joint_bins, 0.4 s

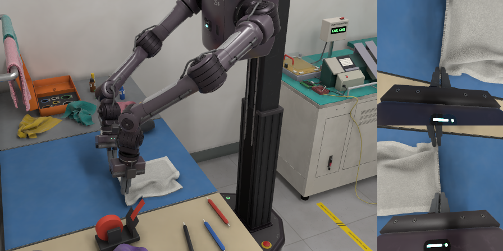R joints 50 5 -69 41 -47 -11 10, 575 56 827, 15 47 -87, 98 1 18, 2. L joints 73 28 -114 63 -47 -7 39, 575 210 829, 18 0 -98, -98 -1 -18, 2. Torso joints 863. Base. Camera 838 1335 1744, -35 -79 -50, -91 41 -1

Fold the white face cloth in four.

131 122 128 114 128 134 124 0 127 125 128 121 128 131 126 0 128 128 128 128
